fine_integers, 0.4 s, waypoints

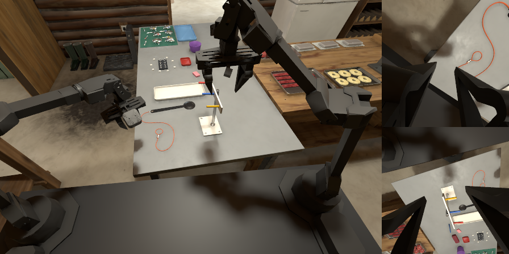R 256 -136 1198, 1 -3 -100, -4 100 -3, 66. L 344 182 976, 2 -1 -100, 51 -86 1, 31. Camera -130 -8 1503, 64 -6 -76, -10 -100 0
25617,-13622,119780,-582,31305,-429,6600,34356,18199,97639,30191,8335,240,3102

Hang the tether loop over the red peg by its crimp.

25617,-13624,119782,-582,31306,-430,6600,35734,11903,91254,31147,257,512,3102
